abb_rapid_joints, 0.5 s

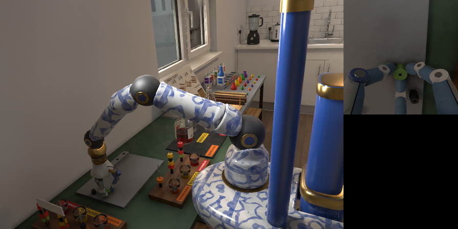R joints -22 57 -13 79 14 45 -54, 601 131 26, 1 -1 -100, 52 85 0, 19, tips 0 -19 147, 15 9 147, -14 8 147. Torso joints 535. Base. Camera -103 709 707, 48 -79 -39, -87 -48 -9
MoveAbsJ [-21.8,57.3,-12.8,78.5,14.4,45.5,-53.7], vmax, fine, tool0;
g_MoveTo 19.1;
Set_thumb [0.0,-18.7,146.7];
Set_index [15.0,9.0,147.0];
Set_middle [-14.3,8.1,146.7];
Set_torso [535.3];
Set_base [0.0,0.0,0.0];

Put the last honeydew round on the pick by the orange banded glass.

MoveAbsJ [-21.7,44.9,-13.2,92.6,12.7,43.9,-55.8], vmax, fine, tool0;
g_MoveTo 3.5;
Set_thumb [0.0,-15.2,144.7];
Set_index [10.2,5.9,144.2];
Set_middle [-9.4,5.6,143.9];
Set_base [0.2,0.1,0.0];
